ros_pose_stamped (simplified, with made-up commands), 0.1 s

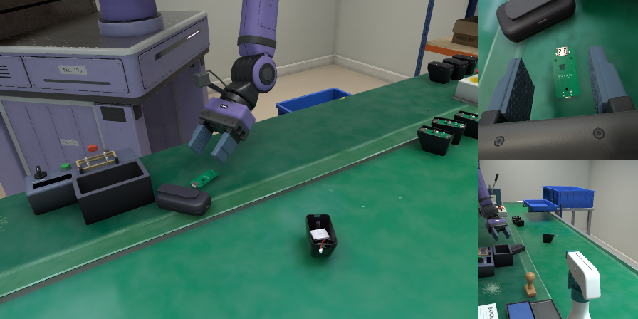R 627 -518 61, -32 -75 -57, -92 40 0, 53. Camera 878 -1100 413, -26 82 -51, 96 28 -5
pose: {position: {x: 0.6268, y: -0.5175, z: 0.0614}, orientation: {x: 0.487, y: -0.741, z: 0.254, w: 0.385}}
gripper: {position: 0.0529}

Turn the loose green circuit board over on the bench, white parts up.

pose: {position: {x: 0.6261, y: -0.5145, z: 0.0441}, orientation: {x: 0.484, y: -0.743, z: 0.252, w: 0.386}}
gripper: {position: 0.0439}
